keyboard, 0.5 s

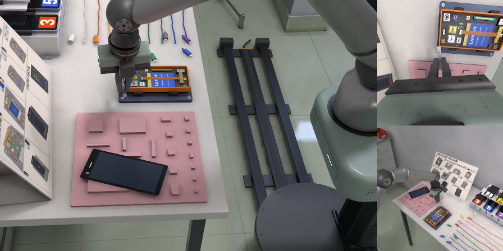R -85 855 934, -3 99 11, 97 0 26, 8. Camera 918, 6 72 69, 100 -8 0

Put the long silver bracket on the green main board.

> d36 f12 w53 e8 x1
